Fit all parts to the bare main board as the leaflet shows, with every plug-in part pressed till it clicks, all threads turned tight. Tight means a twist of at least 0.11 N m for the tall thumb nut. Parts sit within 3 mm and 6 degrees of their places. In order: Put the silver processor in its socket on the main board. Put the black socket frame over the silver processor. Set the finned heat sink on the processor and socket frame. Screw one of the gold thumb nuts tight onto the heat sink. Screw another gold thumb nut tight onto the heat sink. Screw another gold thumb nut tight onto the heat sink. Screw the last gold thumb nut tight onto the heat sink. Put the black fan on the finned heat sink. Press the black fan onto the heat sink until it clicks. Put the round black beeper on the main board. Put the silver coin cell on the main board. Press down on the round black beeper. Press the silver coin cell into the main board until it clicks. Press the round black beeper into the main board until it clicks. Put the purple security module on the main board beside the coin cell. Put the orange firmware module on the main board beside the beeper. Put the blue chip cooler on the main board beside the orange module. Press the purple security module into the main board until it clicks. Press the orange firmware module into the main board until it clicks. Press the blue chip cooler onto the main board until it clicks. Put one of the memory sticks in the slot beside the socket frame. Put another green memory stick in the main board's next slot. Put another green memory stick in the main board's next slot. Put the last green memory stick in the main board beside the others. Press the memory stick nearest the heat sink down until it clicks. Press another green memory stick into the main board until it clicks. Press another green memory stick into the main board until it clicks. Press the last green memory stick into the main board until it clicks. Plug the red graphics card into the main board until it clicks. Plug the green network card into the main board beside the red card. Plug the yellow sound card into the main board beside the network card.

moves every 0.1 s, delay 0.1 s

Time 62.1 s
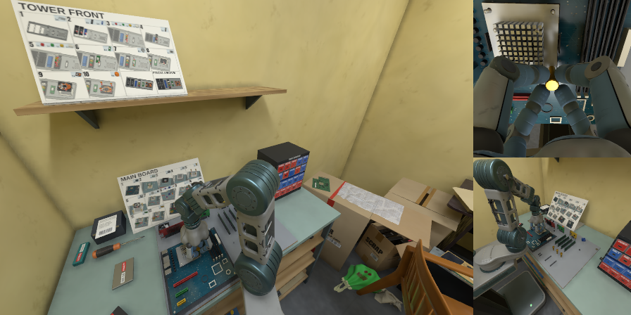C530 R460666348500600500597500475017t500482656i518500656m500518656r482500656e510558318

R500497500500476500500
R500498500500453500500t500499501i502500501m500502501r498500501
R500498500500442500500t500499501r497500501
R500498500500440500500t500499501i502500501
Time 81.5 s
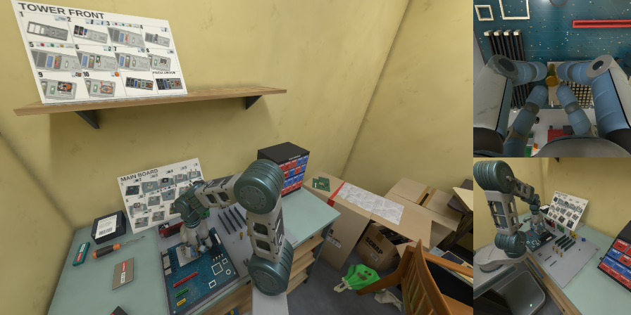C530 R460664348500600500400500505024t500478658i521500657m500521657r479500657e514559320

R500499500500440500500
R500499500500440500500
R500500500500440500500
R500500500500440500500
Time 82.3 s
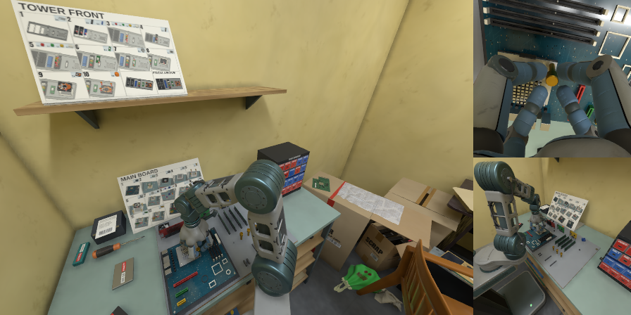C530 R460664348500600500515500401024t500478658i521500657m500521657r479500657e514560321

R500504500500444500500
R500503500500464500500
R500501500
hold
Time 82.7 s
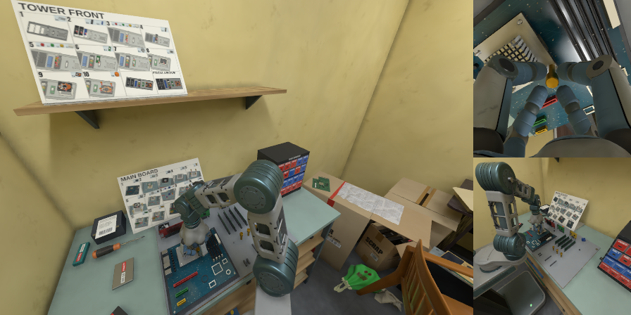C530 R460665348500600500571500430024t500478658i521500657m500521657r479500657e513560321

hold
hold
hold
R500502500e502503501
hold
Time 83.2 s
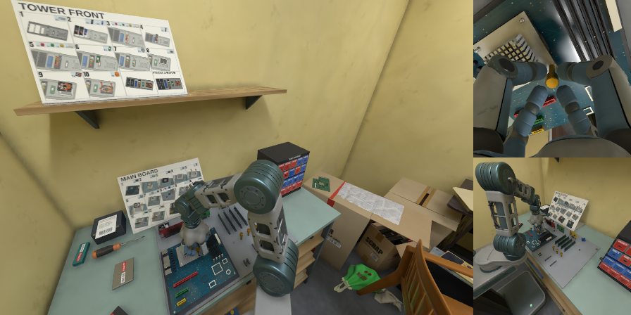C530 R460665348500600500571500430024t500478658i521500657m500521657r479500657e514561322

hold
hold
hold
Rt500506500i495500500m500495500r505500500
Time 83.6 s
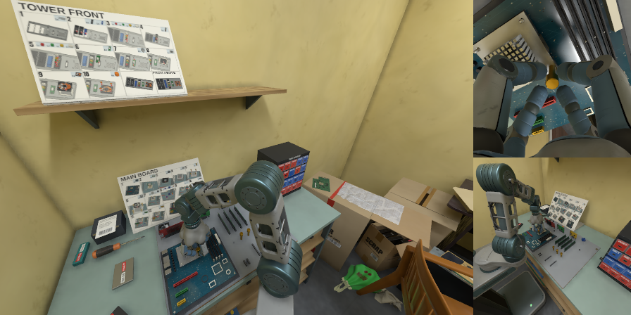C530 R460665348500600500571500430024t500478658i521500657m500521657r479500657e514561322

Rr510500500
Rt500506500i495500500m500495500r504500500
Rt500506500i495500500m500495500r505500500
Rt500501500i499500500m500497500r499500500
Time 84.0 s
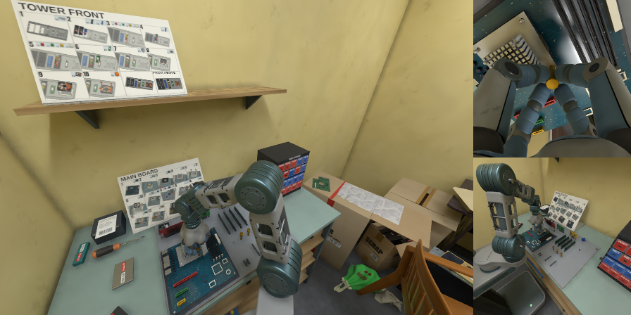C530 R460665348500600500571500430014t500484658i517500658m500517658r484500658e514561322

Rt500511493i484500491m500484491r517500491
Rt500520487i471500481m500471481r530500480
Ri472500482m500473482
R500499500500504500500t500520488i472500481m500472481r529500480
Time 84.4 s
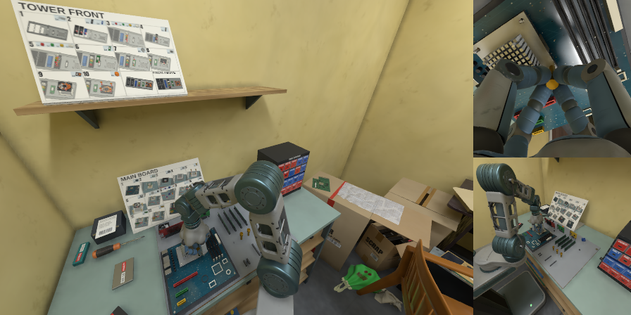C530 R460666348500600500571500430010t500485657i515500657m500515657r486500657e514561322

R500499500500524500500r529500481
R500499500500546500500i472500481
R500499500500558500500t500521487i470500480m500470479r531500479
R500499500500560500500t500524485i467500476m500467475r535500475
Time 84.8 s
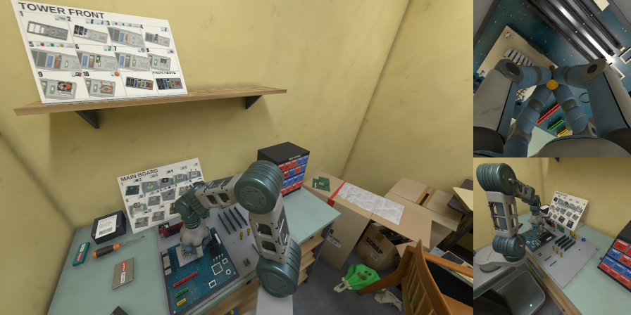C530 R460666348500600499523500403010t500486657i515500657m500514657r486500657e513560322

R500499500500560500500t500526483i463500472m500463471r538500471
R500499500500560500500t500527482i462500470m500462469r539500469
R501499500500560499500
R500499500500560499500
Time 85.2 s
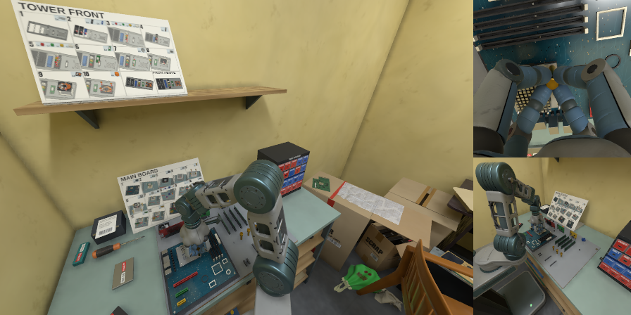C530 R460666348500600500440500420009t500486657i515500657m500514657r486500657e513560321

R500499500500561500500
R501499499500561500500
R500499499500560500500
R500499499500560500500e501501500
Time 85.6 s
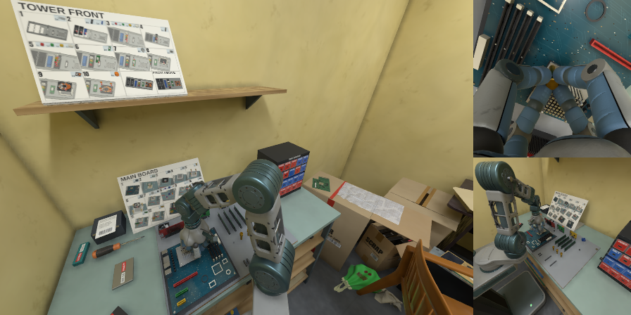C530 R460666348500600500400500496009t500486657i515500657m500514657r486500657e512559321

R500499499500560500500
R500499500500560500500
R500499500500560500500
R500499500500560500500
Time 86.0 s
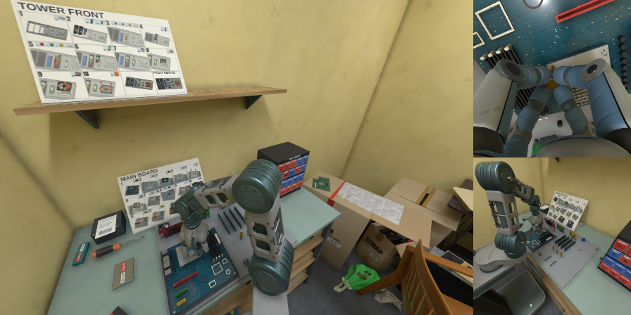C530 R460666349500600500434500575009t500486657i515500657m500514657r486500657e512559321

R500499500500560500500
R500499500500560500500
R500499500500560501500
R500499500500561501500
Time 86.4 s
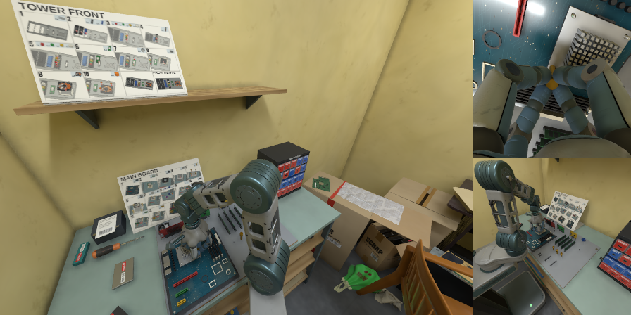C530 R460666348500600500504500600009t500486657i515500657m500514657r486500657e511559320

R500499500500561500500e501500500
R500499500500560500500
R500499500500560500500
R500499500500560500500
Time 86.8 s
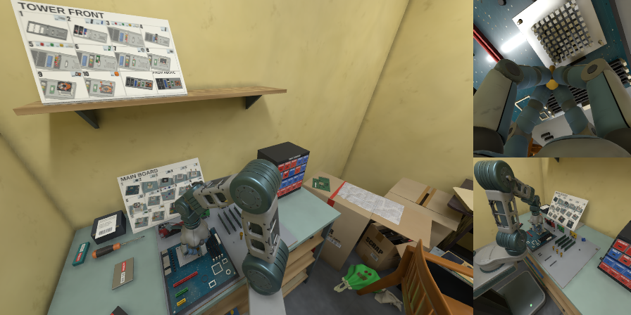C530 R460666348500600500586500551009t500486657i515500657m500514657r486500657e511559320

R500499500500560500500
R500499500501556500500
R500499500500536500500
R500499500500514500500
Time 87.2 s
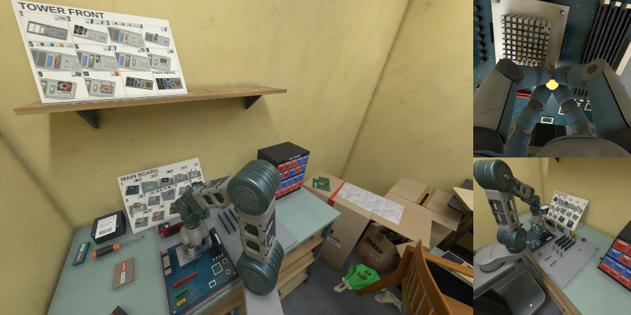C530 R460666348500600500598500479009t500486657i515500657m500514657r486500657e510558319

Rt500525484i465499473m499464472r536499473
Rt500519488i471499480m499471479r530499480
Rt500519489i472499481m499472480r529499481
Ri472499481m499472480r529499481
R500498500i472499481m499471480r529499481
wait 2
Rt500510495i485500492m499485492r516500492
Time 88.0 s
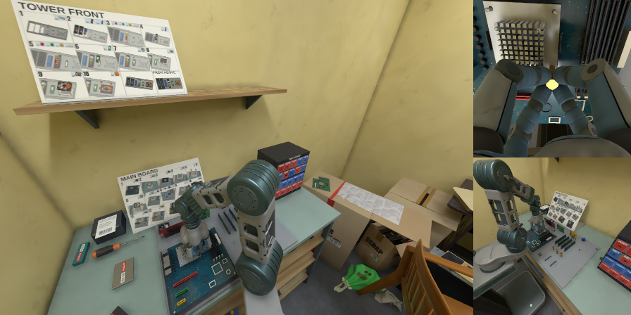C530 R460666348500600500597500477010t500486657i515500657m500514657r486500657e510558318

Rt500499500i499500500m500500499r500500501
Rt500498500i502500500m500502500r498500500
R500498500t500496500i504500500m500504500r496500500
Rt500496500i504500499m500503500r496500499
hold
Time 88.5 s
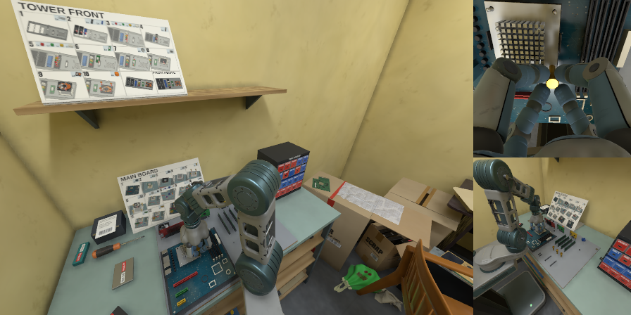C530 R460665348500600500597500477018t500481657i519500657m500518657r482500657e510558318

Rt500498500m500502500
hold
Rr499500500
R500498500t500498500
R500497500500487500500
R500497500500463500500t500499500
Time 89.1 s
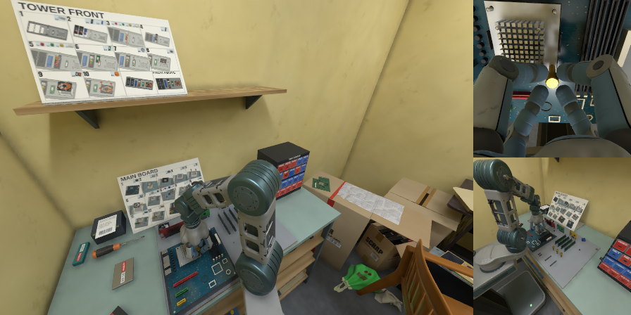C530 R460664348500600500598500479022t500479657i521500657m500520657r480500657e511558318

R501499500500446500500m500501500
R500500500500441500500r499500500
R500500500500440500500i501500500
R500499500500440500500i501500500
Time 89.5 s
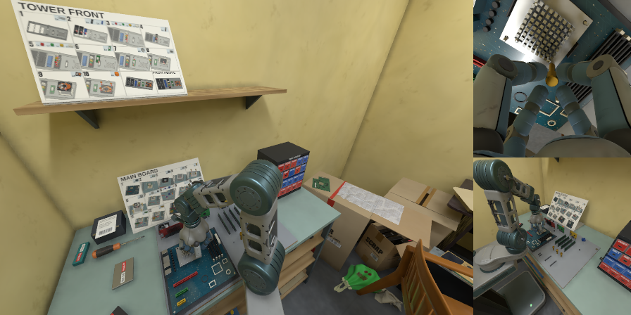C530 R460664348500600500585500553023t500479657i521500657m500521657r479500657e512558319

R500500500500440500500i501500500
R500500500500439500500i500500501
R500500500500439500500
R500500500500440500500
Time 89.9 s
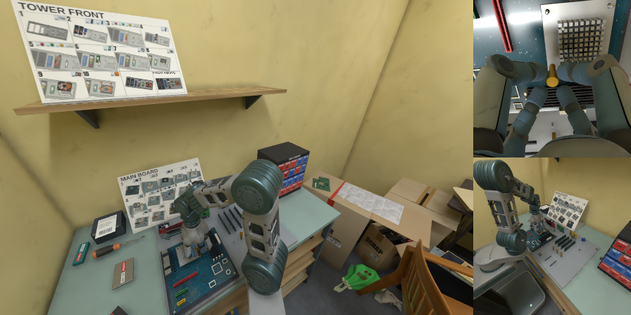C530 R460664348500600500513500599023t500479657i521500657m500521657r479500657e512559319

R500500500500440500500
R500500500500440500500
R500500500500440499500
R500500500500440499500
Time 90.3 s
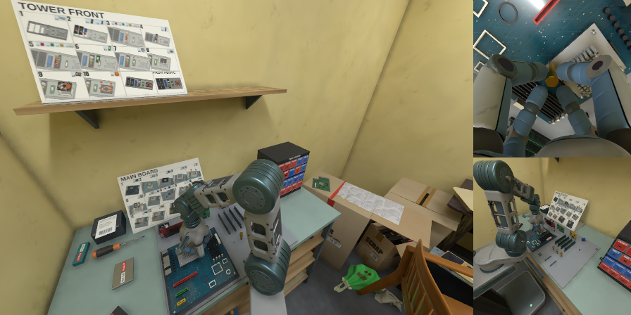C530 R460664348500600500432500573023t500479657i521500658m500521657r479500657e513559320

R500500500500440500500
R500500500500440500500
R500500500500439500500
R500500500500439500500
